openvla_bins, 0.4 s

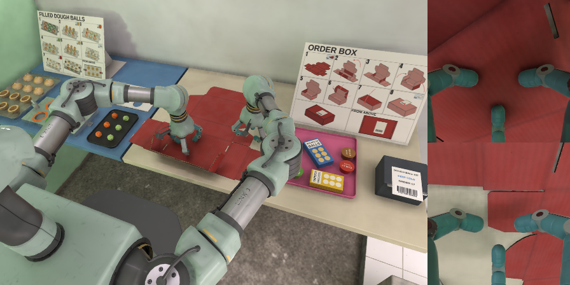R 139 -32 1025, 1 57 82, -61 -65 46, 40, tips 0 -28 133, 24 15 132, -24 14 133. L -104 10 1044, 10 65 75, -90 -27 35, 52, tips 0 34 134, 30 -18 135, -29 -18 135. Base. Camera 1593, -8 -65 -76

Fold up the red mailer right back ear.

128 141 138 128 128 128 72 128 128 128 128 128 128 128 128 128 128 128 128 128 128 128 118 128 128 128 128 130 128 128 128 128 128 128 128
